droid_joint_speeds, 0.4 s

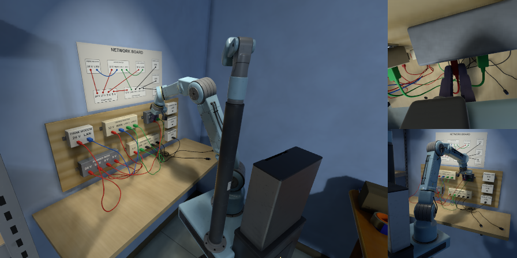R joints -38 22 -31 90 7 57 -37, 604 166 1144, 39 18 -91, 37 -93 -2, 11. Torso joints 505. Base. Camera -395 556 1496, 76 -54 -36, -56 -83 6

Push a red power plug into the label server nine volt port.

[0.03, 0.06, 0.01, -0.08, 0.01, 0.04, -0.01, 1.00, 0.000, 0.000, 0.000, 0.000]
